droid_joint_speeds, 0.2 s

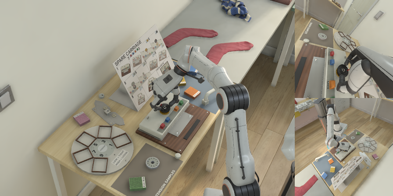R joints 64 27 83 8 98 -143, 418 -431 76, 2 1 -100, 77 64 2, 27, tips 23 33 156, 23 99 157, 9 64 90, -14 61 80, -32 59 73. Torso joints 331. Base. Camera 277 847 1391, 12 -71 -70, -98 -19 1

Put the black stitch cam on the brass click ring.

[0.00, 0.03, 0.05, 0.05, -0.09, -0.01, 0.91, 0.000, 0.000, 0.000, 0.000, 0.000, 0.000, 0.000, 0.000, 0.000, 0.000, 0.000, 0.000, 0.000, 0.000, 0.000, 0.000, 0.000, 0.000, 0.00]
